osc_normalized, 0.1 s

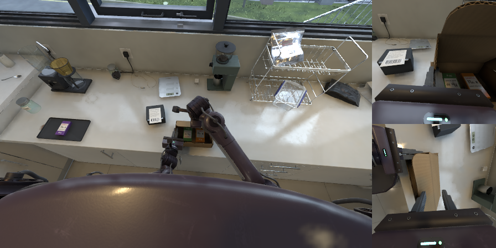R 486 -12 245, 33 0 -94, 94 1 34, 40. L 486 95 108, 96 -3 -27, -5 -100 -4, 2. Base. Camera 121 6 839, 49 4 -87, 8 -100 0

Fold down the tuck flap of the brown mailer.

[0.000, 0.000, -0.069, -0.005, 0.037, -0.002, 0.26, 0.000, 0.000, 0.000, 0.000, 0.000, 0.000, 1.00, 0.000, 0.000, 0.000]
